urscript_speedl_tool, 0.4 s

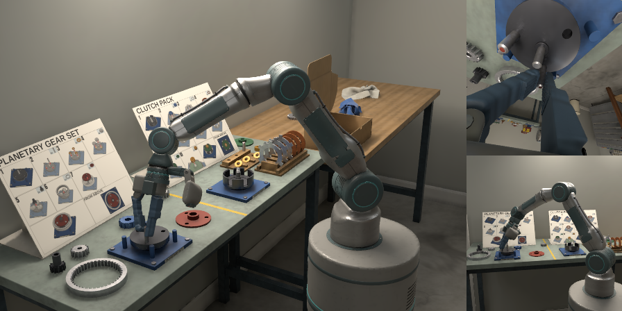R -246 761 1392, -18 88 -44, 93 1 -37, 10. Base. Camera 838, -1 36 93, 100 2 0

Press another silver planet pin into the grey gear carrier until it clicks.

speedl(in_tool([0.013, 0.001, 0.023, -0.01, 0.00, 0.01]), a=5)
rq_move(254)
set_base([0.000, 0.000, 0.000])
